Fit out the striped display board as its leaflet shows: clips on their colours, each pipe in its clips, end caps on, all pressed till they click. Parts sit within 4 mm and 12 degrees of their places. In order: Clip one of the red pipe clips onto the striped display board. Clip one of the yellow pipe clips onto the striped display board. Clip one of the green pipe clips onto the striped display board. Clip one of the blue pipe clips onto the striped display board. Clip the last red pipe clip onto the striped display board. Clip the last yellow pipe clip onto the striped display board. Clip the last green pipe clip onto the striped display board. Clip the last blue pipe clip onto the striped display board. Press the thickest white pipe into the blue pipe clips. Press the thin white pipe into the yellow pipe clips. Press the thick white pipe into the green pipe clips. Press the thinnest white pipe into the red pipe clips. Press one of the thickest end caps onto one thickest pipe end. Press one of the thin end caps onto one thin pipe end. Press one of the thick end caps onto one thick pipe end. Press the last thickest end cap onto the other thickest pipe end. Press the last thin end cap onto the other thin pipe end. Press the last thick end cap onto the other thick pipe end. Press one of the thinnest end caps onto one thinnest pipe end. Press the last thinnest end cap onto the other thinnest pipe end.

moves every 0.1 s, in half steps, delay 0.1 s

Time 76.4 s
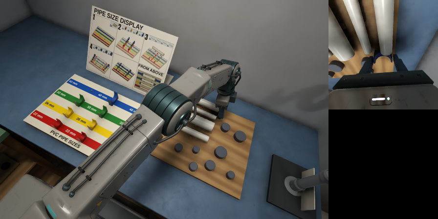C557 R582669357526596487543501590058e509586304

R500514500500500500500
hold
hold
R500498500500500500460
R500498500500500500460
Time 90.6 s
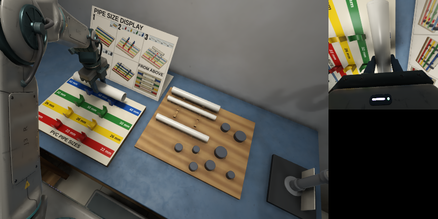C557 R443654372499600500544501590041e447539304

hold
R500510500e489504505
R497522499e489510509
R497524499e495512509
R500520500e499510507
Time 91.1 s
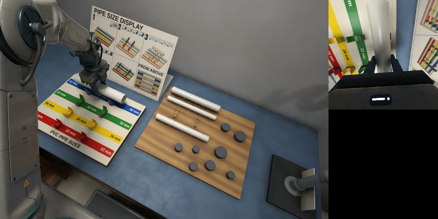C557 R443658372499600500544501590041e446541306

R502518499e499508509
R500518500e501508508
R500518500e500510506
R500516500e499510507
R500518500e499510509
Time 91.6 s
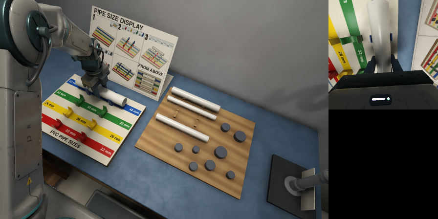C557 R443662372500600500544500590041e446544308

R500520500e501510508
R500522500500500500500e501510508
R500520500e502508506
R500508500
R500496500
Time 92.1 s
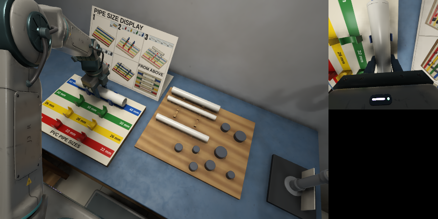C557 R443662372500600500544500590041e446544308

R500494500
hold
hold
R500498500
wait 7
R500500500500500500510
hold
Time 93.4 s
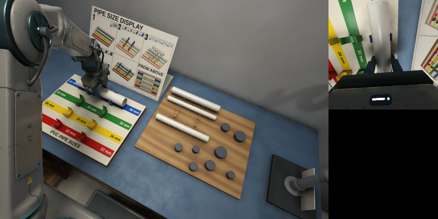C557 R443662372500600500544500590041e446544308

hold
hold
R501494497
R499474498
R506454498
R523446493
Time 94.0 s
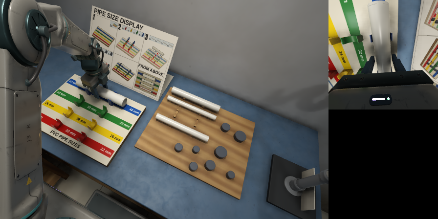C557 R443659372500600500544500590051e446541305

R544454482
R571472473
R589490465500500500488
R598498464
R598498464
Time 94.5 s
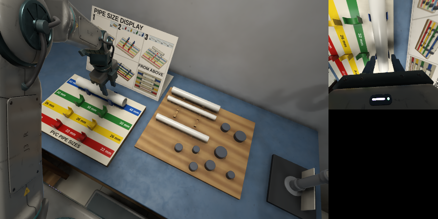C557 R460651366500600500543500590039e456534298

R597498462
R597496462
R595496463
R595498463
R597498462e539500484
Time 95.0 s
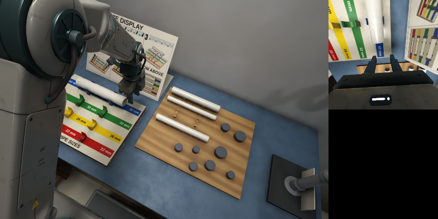C557 R483650357500600501543500590039e467532294

R597498462
R595496463
R592500466
R575510471
R554520480
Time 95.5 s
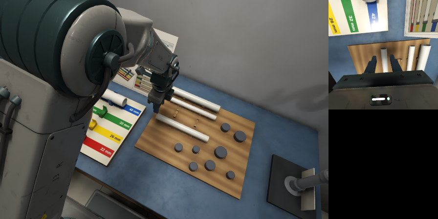C557 R511650346500600501544499590039e481533288

R530528490
R511528495
R502518499
hold
hold
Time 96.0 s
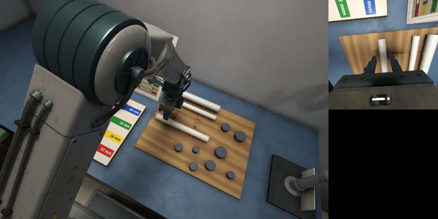C557 R517656344500600500543500590039e484536290

R504500498
R521502489
R544508475
R563516465498500501500
R570526465
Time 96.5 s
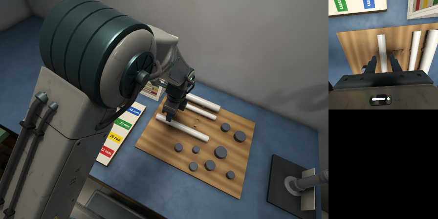C557 R523657341500600500543500590039e489537288

R552544474
R527558487
R508554494
R502538499
R500518500
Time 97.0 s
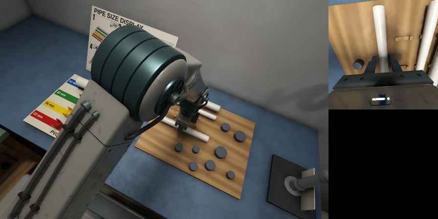C557 R533669336500600500543501590039e497545290

hold
hold
R499500498500500500461
hold
hold
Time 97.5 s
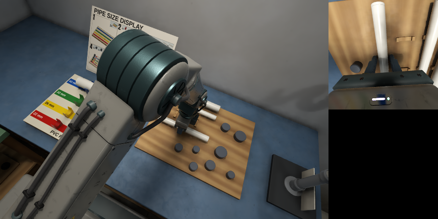C557 R532670336500600500544500590025e497545291

hold
R500494500
R500476500
R496454500
R481432501
R460424502
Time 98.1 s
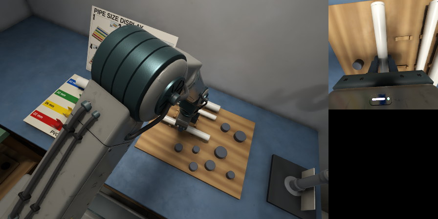C557 R532664336500600500544500590025e494540287

R432442502e442450485
R408468503
R394488505500500500500
R391494504
R391496504
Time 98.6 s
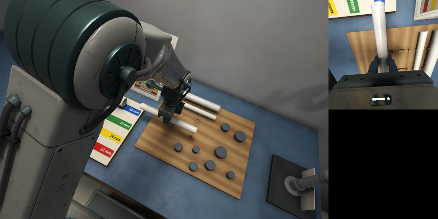C557 R513653337500600500544500590025e481531285

R392498506
R392498506
R391498504
R391498504
R391498504
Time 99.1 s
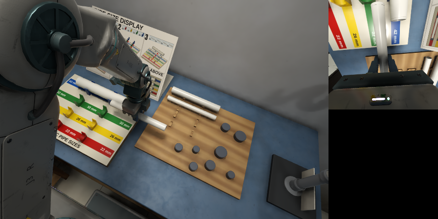C557 R484652338500600500543500590025e466525285

R391498504
R393498503
R393498503e442496502
R392498506
R391496504
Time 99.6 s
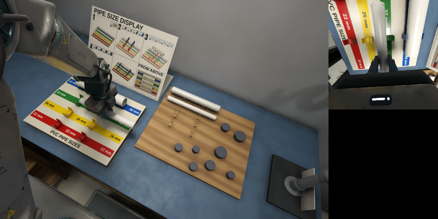C557 R452652339500600500544500590025e449523285

R395498502
R410506503
R430516503
R460528503
R486532502
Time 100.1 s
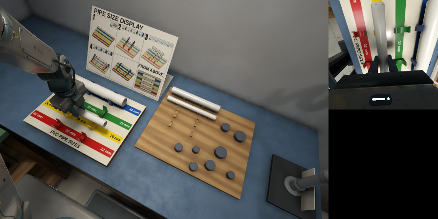C557 R428654340500600500543500590025e438526288

R498520501
R500506500
hold
hold
R504508498
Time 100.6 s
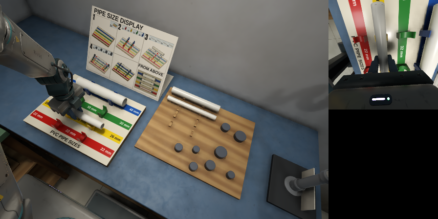C557 R427658340500600500543500590025e438527290

R505516496
R504516498
R500512500
R500514500
R500516500
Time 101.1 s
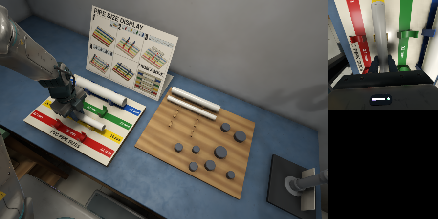C557 R428661339500600500543500590025e438529293

R500518500
R500518500
R502518499
R502516499
R500518500
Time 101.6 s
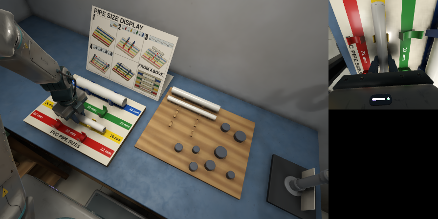C557 R428664339500600500544500590025e438531295

R500516500
R500506500
R500496500
R500494500
hold
hold
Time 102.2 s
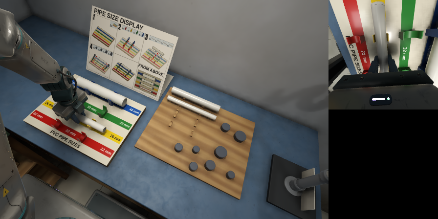C557 R428664339500600500544500590025e438530294

R500500500
hold
hold
hold
R500500500500500500510
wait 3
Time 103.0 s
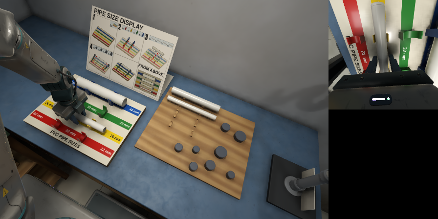C557 R428664339500600500543500590035e438530294

R502490499
R502468499
R511450500
R531448502
R558460504
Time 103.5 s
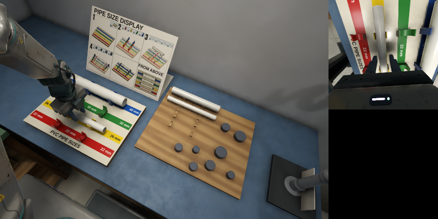C557 R431656340500600500543500590035e440526289

R585480506
R600496506500500500510
R607500508
R609500507
R609500507
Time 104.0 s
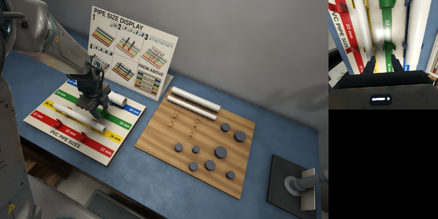C557 R457653342500600500543500590045e454525287

R607502508
R607502508
R607500508
R605500508
R606500515
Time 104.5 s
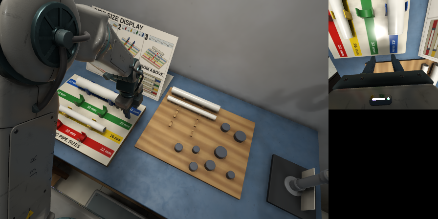C557 R485653344500600500543500590045e469528288

R604500522e547528513
R603502529e544534518
R599502539
R592500551
R585500560
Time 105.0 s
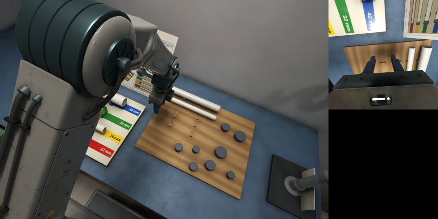C557 R510654352500600500543500590045e480535292

R578500569
R573502576
R564502582
R553500582
R541500574
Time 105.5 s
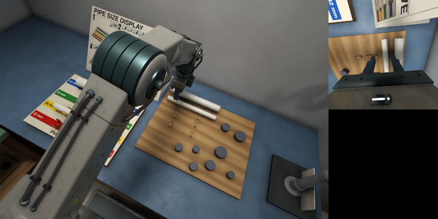C557 R531654374499600500544501590045e492558304

R529500555
R516500534
hold
R502500504
hold
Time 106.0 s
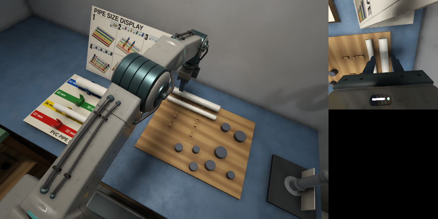C557 R535654382500600500544500590045e494569309

hold
hold
R515500494
R533504484
R555510475
R565516469
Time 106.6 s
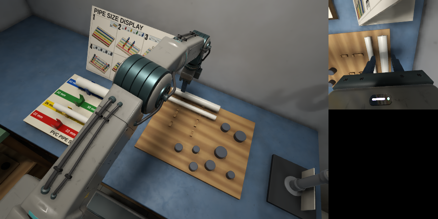C557 R540655380500600500544500590045e498571307

R558528474
R542540481
R520550490
R506550498
R500540500
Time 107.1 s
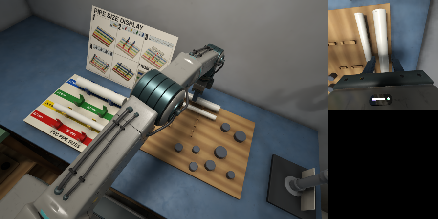C557 R551663375500600500544500590045e503578306

R500528500
R500512500
R500504500
hold
R500500500500500500460
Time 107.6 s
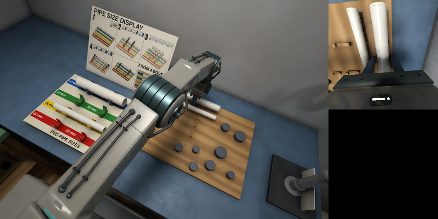C557 R551670375500600500544500590045e504581307

R500500500500500500460
R500500500500500500460
R500500500500500500490
R500496500500500500490
R499476498500500500490
R497454493
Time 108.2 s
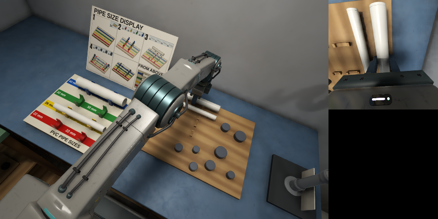C557 R551668375500600500544500590031e503580306

R489446474
R478452451
R465468426
R456484410e473396455
R451492403
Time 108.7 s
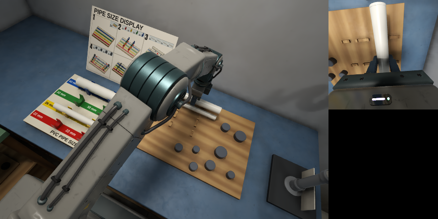C557 R545658363500600501544499590031e501561300

R449494402
R442494407
R434492415
R422492426
R412492439
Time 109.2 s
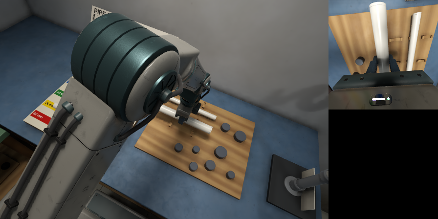C557 R527656336500600501544499590031e490536285

R403492458
R395492476
R393492497
R392492512
R394494527
